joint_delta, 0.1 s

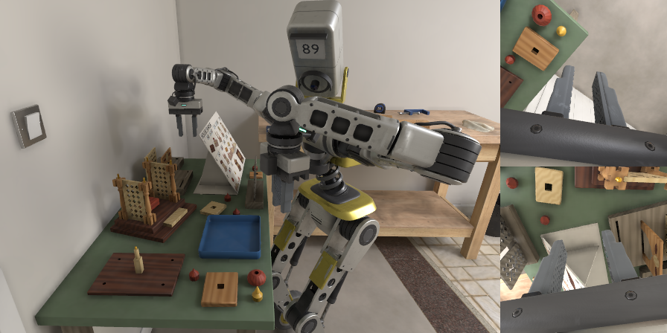R joints 135 65 -115 110 -68 100 -16, 377 -310 302, 0 0 -100, 85 -53 0, 40. L joints 125 65 -101 112 -69 104 46, 371 290 306, 0 0 -100, 3 100 0, 22. Torso joints 367. Base. Camera 706 766 633, -44 -81 -39, -88 48 0

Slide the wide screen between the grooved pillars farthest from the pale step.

R463528488433446495401500
